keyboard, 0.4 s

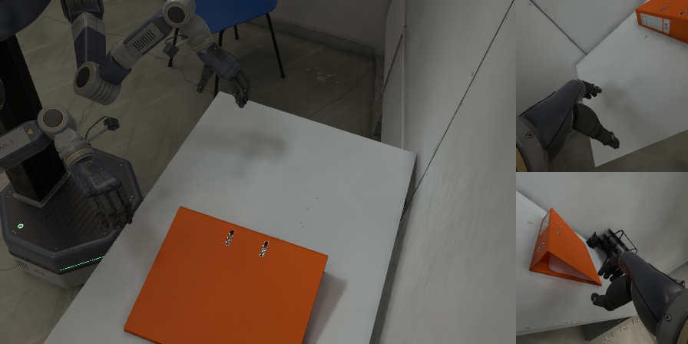R -239 874 591, 28 86 -43, 62 -50 -61, 39, tips 15 19 124, 21 73 125, 4 74 125, -12 74 122, -28 77 109. L -41 839 949, 0 100 0, -93 0 37, 96, tips 15 12 123, 21 -106 124, 4 -106 125, -13 -107 122, -28 -104 102. Camera 987, 5 77 64, 100 -6 0

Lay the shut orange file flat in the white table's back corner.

R> d27 f35 w2 k8 e9 l9 x2 thumb 0 -7 1 index 0 5 1 middle 0 2 1
